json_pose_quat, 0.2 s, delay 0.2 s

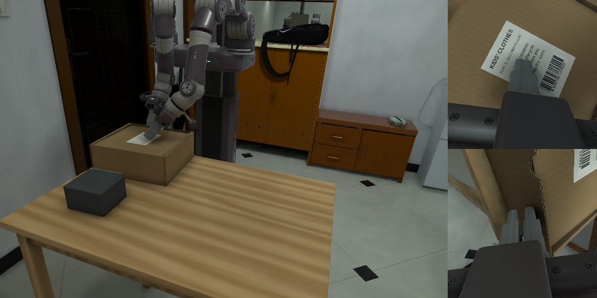R 400 -56 86, 61 1 -79, 79 2 61, 9. L 537 34 120, 26 -62 -74, -92 -38 -1, 0. Base. Camera 1356 623 510, -86 -32 -41, -37 93 4
{"right": {"position": [0.400, -0.056, 0.086], "rotation": [0.226, 0.662, 0.678, 0.227], "gripper": 0.009}, "left": {"position": [0.537, 0.034, 0.120], "rotation": [0.198, 0.775, -0.519, 0.301], "gripper": 0.000}, "base": [0.000, 0.000, 0.000]}

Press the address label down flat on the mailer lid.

{"right": {"position": [0.402, -0.056, 0.086], "gripper": 0.010}, "left": {"position": [0.504, 0.034, 0.118], "rotation": [0.201, 0.775, -0.520, 0.297], "gripper": 0.001}}
